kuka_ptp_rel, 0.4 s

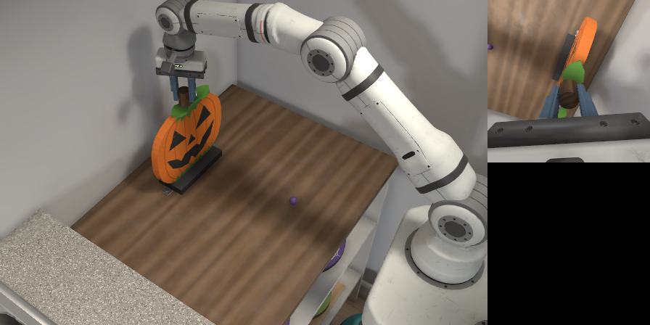R joints 5 47 58 0 76 65, 741 -57 263, 0 1 -100, 94 34 0, 27. Torso joints 506. Base. Camera 106 820 1168, 32 -60 -73, -88 -48 0

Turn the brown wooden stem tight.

PTP_REL {A1 -0.04, A2 0.03, A3 -0.24, A4 -0.17, A5 0.37, A6 48.33}
GRIP(17.2)
